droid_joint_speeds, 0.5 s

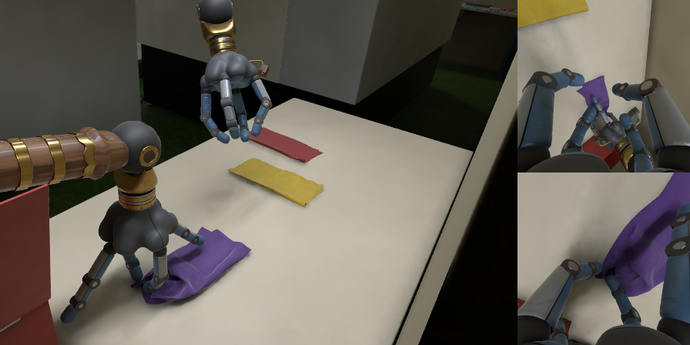R joints 10 59 -98 85 59 -80 90, 570 127 18, 0 0 -100, 98 -18 0, 16, tips 0 -17 179, 143 0 161, 0 18 178, -144 0 160. L joints 87 102 -125 124 -111 20 70, 572 438 219, 50 -29 -82, 82 47 33, 49, tips 0 35 179, 60 0 179, 0 -34 179, -60 0 179. Torso joints 453. Base. Camera 1001 -267 598, -40 77 -50, 85 51 9

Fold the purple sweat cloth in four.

[0.00, -0.01, 0.00, 0.02, -0.01, -0.01, 0.02, 1.00, 0.000, 0.016, -0.001, 0.000, 0.000, 0.000, 0.000, -0.015, -0.001, 0.000, 0.000, 0.000, 0.00, 0.00, 0.00, 0.00, 0.00, 0.00, 0.00, 0.75, 0.000, 0.000, 0.000, 0.000, 0.000, 0.000, 0.000, 0.000, 0.000, 0.000, 0.000, 0.000, 0.000, 0.000, 0.000, 0.000]
